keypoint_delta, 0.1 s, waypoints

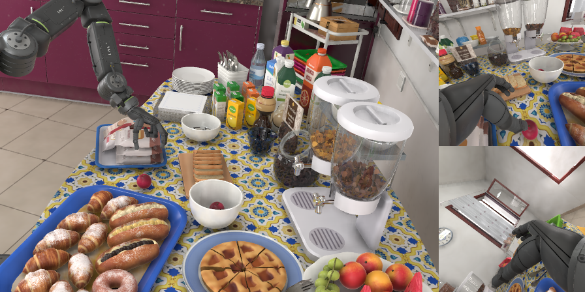R -431 463 699, 93 -16 34, 34 -4 -94, 81, tips 13 -10 103, 18 89 104, 3 90 105, -11 90 102, -24 88 86. L -138 689 1211, 14 85 -50, -97 2 -22, 60, tips 12 -3 105, 20 -76 105, 5 -75 105, -8 -34 55, -18 -33 50. Camera 1548, 5 48 87, 100 -9 0

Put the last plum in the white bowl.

R500500500500500499500500499 L483510513492498496501500497t500500500i500500500m500500500l500500500
